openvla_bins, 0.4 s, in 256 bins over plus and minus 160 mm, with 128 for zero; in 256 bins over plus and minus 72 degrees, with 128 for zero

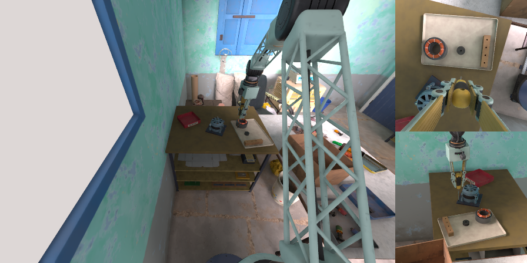R 334 -133 1053, -1 73 69, 10 68 -72, 29. Base. Camera 837, 0 -75 -66

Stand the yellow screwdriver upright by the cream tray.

169 179 98 133 159 159 0 128 128 128
